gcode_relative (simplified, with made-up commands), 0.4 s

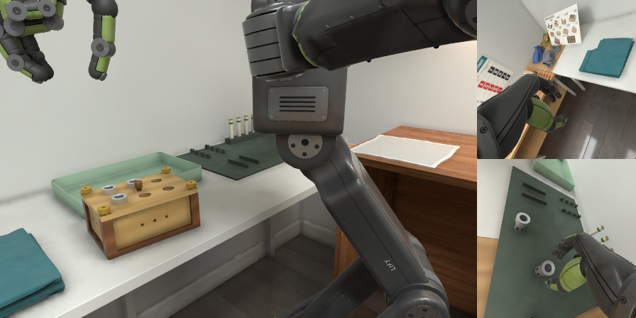R 91 -705 847, -1 1 -100, 88 47 0, 46, tips 15 16 124, 24 77 126, 6 77 125, -10 41 66, -21 40 59. L 202 478 1178, 1 1 -100, -94 -34 -1, 34, tips 15 -22 125, 24 -71 125, 6 -71 125, -10 -40 66, -21 -39 59. Base. Camera -26 768 1192, 22 -92 -31, -97 -22 -3

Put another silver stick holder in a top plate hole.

T1 G91 G1 X-1.5 Y1.6 Z-10.0 A0.0 B0.0 C0.0 S46.0
T2 G91 G1 X0.0 Y0.0 Z0.0 A0.0 B0.0 C0.0 S33.6
